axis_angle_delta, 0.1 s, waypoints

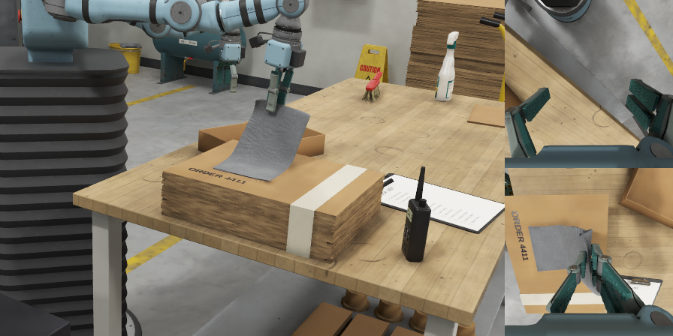R 480 -459 224, -8 9 -99, 72 69 0, 7. L 552 211 107, 0 0 -100, 0 100 0, 120. Camera -13 -1875 588, 29 90 -33, 96 -28 6

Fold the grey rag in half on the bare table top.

right position: 1.7 1.9 3.8; rotation: -0.44 -0.14 -0.88 1.9; gripper: 0.4
left position: 0.0 0.1 0.0
